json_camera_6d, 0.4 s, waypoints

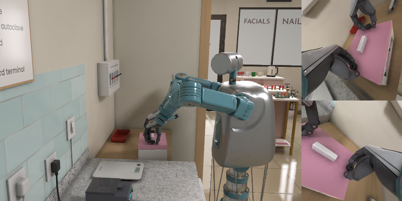R 12 188 1699, -1 98 20, -99 -3 13, 34, tips 15 22 124, 21 71 125, 4 71 126. L 13 225 1524, -1 98 19, 80 12 -59, 34, tips 15 -22 124, 21 -71 125, 4 -71 125. Base. Camera 1508, 1 -98 -20
{"right": {"position": [0.012, 0.188, 1.699], "rotation": [-0.138, 0.200, -0.970, -0.990, -0.035, 0.134], "gripper": 0.034, "thumb": [0.015, 0.022, 0.124], "index": [0.021, 0.071, 0.125], "middle": [0.004, 0.071, 0.126]}, "left": {"position": [0.013, 0.225, 1.524], "rotation": [0.603, -0.148, 0.784, 0.798, 0.120, -0.591], "gripper": 0.034, "thumb": [0.015, -0.022, 0.124], "index": [0.021, -0.071, 0.125], "middle": [0.004, -0.071, 0.125]}, "base": [0.000, 0.000, 0.000]}

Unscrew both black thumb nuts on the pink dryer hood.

{"right": {"position": [0.011, 0.188, 1.700], "rotation": [-0.579, 0.158, -0.800, -0.815, -0.125, 0.566], "gripper": 0.035, "thumb": [0.015, 0.021, 0.124], "index": [0.021, 0.072, 0.126], "middle": [0.004, 0.071, 0.125]}, "left": {"position": [0.013, 0.224, 1.524], "rotation": [0.903, -0.077, 0.424, 0.431, 0.177, -0.885], "gripper": 0.034, "thumb": [0.015, -0.022, 0.124], "index": [0.021, -0.072, 0.125], "middle": [0.004, -0.071, 0.125]}, "base": [0.000, 0.000, 0.000]}
